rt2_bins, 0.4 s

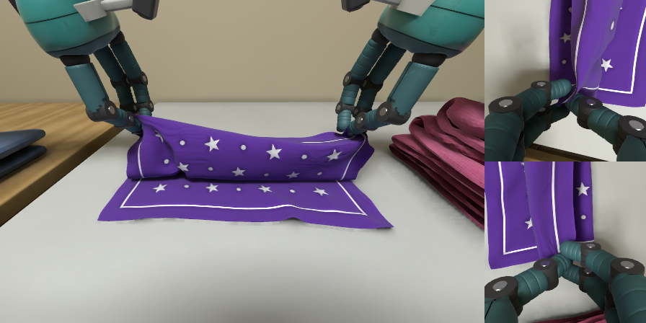R 429 -140 88, 22 18 -96, 97 -2 22, 0, tips 0 -3 143, 12 3 146, -12 2 147. L 447 141 87, 24 -12 -96, -97 -3 -24, 0, tips 0 8 144, 12 -3 147, -12 -2 146. Base. Head 0 31. Camera 192 0 179, 85 0 -52, 0 -100 0

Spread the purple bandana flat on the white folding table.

0 150 128 145 131 138 130 255 128 128 128 128 128 128 128 128 128 149 128 145 126 140 128 255 128 128 128 128 128 128 128 128 128 128 128 128 128 128
